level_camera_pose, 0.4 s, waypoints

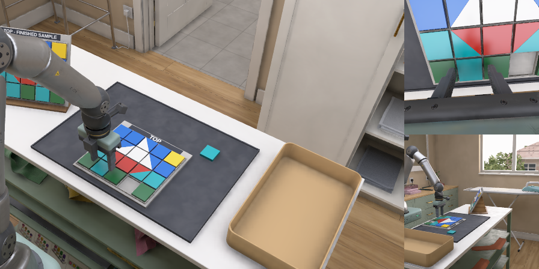R -221 909 794, 0 100 0, 84 0 -54, 54. Base. Camera 1818, 5 70 71, 100 -7 0
R445727449500600500584500446054 B500500500

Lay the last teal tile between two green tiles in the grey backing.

R481724459500600500584500446054
